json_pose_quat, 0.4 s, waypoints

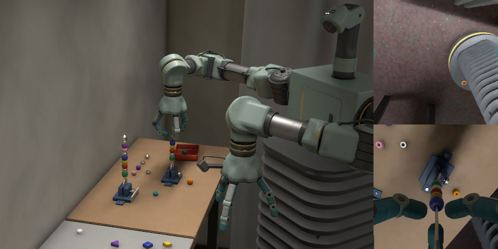R 340 -431 156, 0 0 -100, -71 70 0, 23, tips 0 -19 131, 17 10 131, -16 9 131. L 495 170 202, 0 0 -100, 0 -100 0, 142, tips 0 82 147, 71 -41 147, -71 -41 147. Base. Camera 1225 1135 844, -49 -81 -34, -86 51 2
{"right": {"position": [0.340, -0.431, 0.156], "rotation": [0.001, -0.384, 0.923, 0.001], "gripper": 0.023, "thumb": [0.000, -0.019, 0.131], "index": [0.017, 0.010, 0.131], "middle": [-0.016, 0.009, 0.131]}, "left": {"position": [0.495, 0.170, 0.202], "rotation": [0.001, -1.000, 0.000, 0.001], "gripper": 0.142, "thumb": [0.000, 0.082, 0.147], "index": [0.071, -0.041, 0.147], "middle": [-0.071, -0.041, 0.147]}, "base": [0.000, 0.000, 0.000]}

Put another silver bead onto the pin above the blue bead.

{"right": {"position": [0.361, -0.464, 0.215], "rotation": [0.000, -0.384, 0.923, 0.002], "gripper": 0.026, "thumb": [0.000, -0.021, 0.132], "index": [0.018, 0.011, 0.132], "middle": [-0.018, 0.010, 0.132]}, "left": {"rotation": [0.000, -1.000, 0.000, 0.001]}}
